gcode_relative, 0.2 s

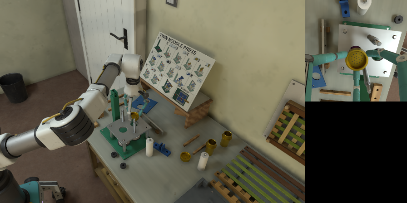R 715 -95 165, 0 0 -100, -99 15 0, 45, tips 0 -28 199, 27 15 199, -24 15 199. Base. Camera 442 -853 929, 34 69 -64, 91 -41 4

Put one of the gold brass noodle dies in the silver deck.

G91 G1 X0.2 Y0.4 Z-10.2 A0.1 B-0.1 C-0.3 S30.7
M100 (thumb) 0.0 -1.2 0.1
M100 (middle) -1.3 -0.5 -0.1
